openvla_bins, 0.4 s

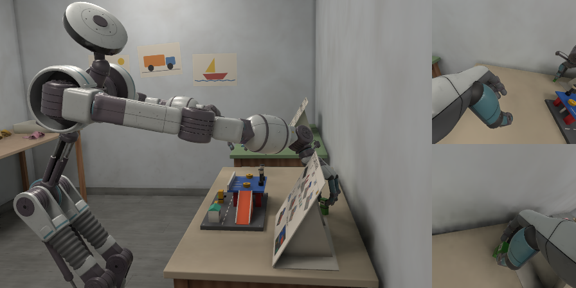R 413 209 1627, 4 98 20, 55 14 -82, 33, tips 22 31 153, 30 85 154, 6 83 154. L 116 11 2143, 10 86 -51, -99 6 -9, 49, tips 21 -23 153, 30 -93 155, 6 -93 154. Base. Camera 601, -4 -98 -20

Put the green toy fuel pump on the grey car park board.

128 128 128 128 128 128 46 128 132 128 128 124 128 128 124 128 128 128 128 128 128 128 106 128 128 128 128 128 128 128 128 128 128 128 128
